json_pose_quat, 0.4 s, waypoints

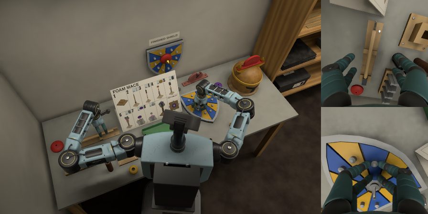R 530 -141 41, 0 0 -100, 20 98 0, 13, tips 19 -15 131, 19 15 131, -19 12 130, -19 -12 130. L 273 460 135, 1 0 -100, -79 -62 0, 86, tips 19 51 131, 19 -51 131, -19 -51 131, -19 51 131. Base. Camera -477 32 1515, 56 5 -83, 8 -100 0
{"right": {"position": [0.530, -0.141, 0.041], "rotation": [0.001, -0.099, -0.995, 0.001], "gripper": 0.013, "thumb": [0.019, -0.015, 0.131], "index": [0.019, 0.015, 0.131], "middle": [-0.019, 0.012, 0.130], "ring": [-0.019, -0.012, 0.130]}, "left": {"position": [0.273, 0.460, 0.135], "rotation": [0.000, -0.900, 0.437, -0.004], "gripper": 0.086, "thumb": [0.019, 0.051, 0.131], "index": [0.019, -0.051, 0.131], "middle": [-0.019, -0.051, 0.131], "ring": [-0.019, 0.051, 0.131]}, "base": [0.000, 0.000, 0.000]}

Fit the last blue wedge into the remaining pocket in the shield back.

{"right": {"position": [0.530, -0.140, 0.036], "rotation": [0.000, -0.099, -0.995, 0.001], "gripper": 0.012, "thumb": [0.019, -0.014, 0.130], "index": [0.019, 0.014, 0.130], "middle": [-0.019, 0.013, 0.130]}}
